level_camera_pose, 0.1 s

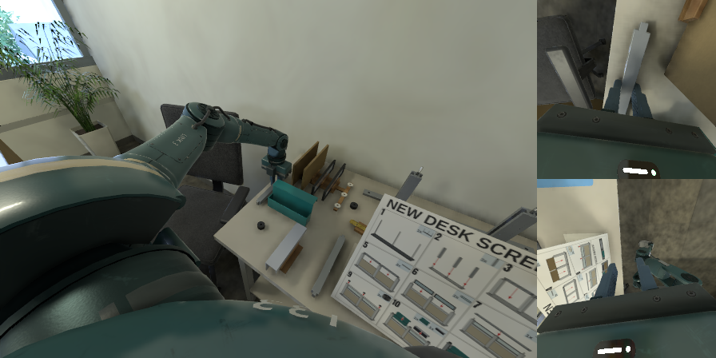R 442 278 -140, 0 100 0, -42 0 -91, 34. L 32 554 584, 1 100 0, 81 0 -59, 19. Base. Head 41 42. Camera 569, 0 67 74, 100 0 0
R611570215500600500458500409034 L508638396501600500581500441019 B500500500 E500500

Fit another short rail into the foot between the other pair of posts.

L508637396501600500581500441010
